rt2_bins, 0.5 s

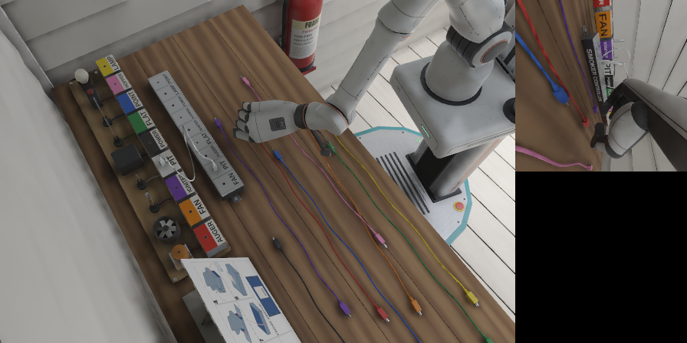R 625 -117 48, 15 -75 -65, 99 12 10, 10, tips 24 45 155, 25 89 157, 9 62 105, -14 57 94, -31 55 84. Base. Camera 843 574 1119, -15 -44 -89, -94 34 0

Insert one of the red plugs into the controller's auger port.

0 130 118 111 128 129 137 237 128 128 128 128 128 128 128 128 128 128 128 128 128 128 128 128 128 128
